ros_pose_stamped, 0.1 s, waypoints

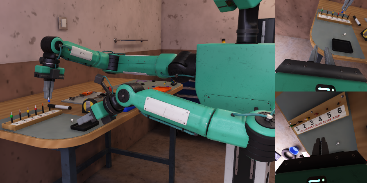R 476 -661 952, 16 -3 -99, -99 4 -16, 4. L 529 -387 913, 15 -85 -50, -99 -17 0, 22. Camera 1104 266 1179, -79 -59 -19, -60 80 0
right_pose: {position: {x: 0.4765, y: -0.6609, z: 0.9524}, orientation: {x: -0.689, y: 0.720, z: -0.067, w: 0.048}}
right_gripper: {position: 0.0042}
left_pose: {position: {x: 0.5295, y: -0.3871, z: 0.9128}, orientation: {x: 0.662, y: -0.558, z: 0.384, w: 0.322}}
left_gripper: {position: 0.0216}

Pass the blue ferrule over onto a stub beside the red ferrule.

right_pose: {position: {x: 0.4618, y: -0.7050, z: 0.9485}, orientation: {x: -0.682, y: 0.716, z: -0.129, w: -0.075}}
right_gripper: {position: 0.0005}
left_pose: {position: {x: 0.5294, y: -0.3873, z: 0.9129}, orientation: {x: 0.661, y: -0.559, z: 0.383, w: 0.322}}
